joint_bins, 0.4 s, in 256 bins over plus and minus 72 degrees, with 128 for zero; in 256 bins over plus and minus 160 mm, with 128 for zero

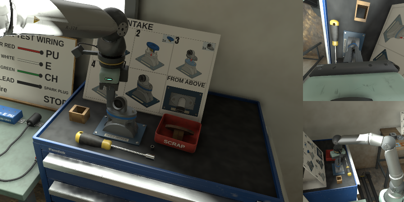R joints 36 14 7 91 -2 75 -132, 461 -242 102, 0 0 -100, 97 24 0, 9. Torso joints 431. Camera -94 -447 522, 81 13 -57, 23 -97 11

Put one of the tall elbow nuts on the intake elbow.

120 128 118 128 130 128 207 0 128
